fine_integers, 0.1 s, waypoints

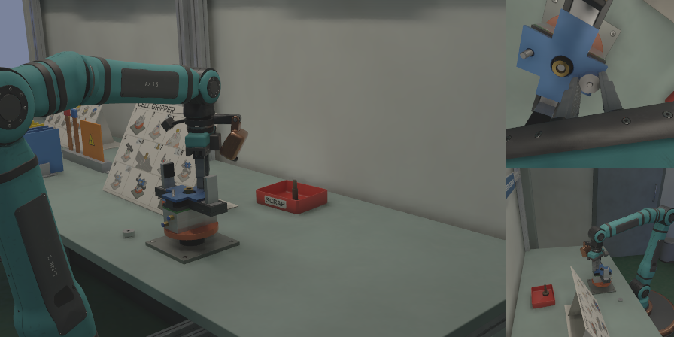R 458 121 149, 0 0 -100, 77 64 0, 27. Camera -416 -1111 584, 62 74 -26, 76 -65 -4
45797,12094,14876,-13242,-28443,-14,2685

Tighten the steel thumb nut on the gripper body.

45844,12032,14954,-20569,-23690,-15,0
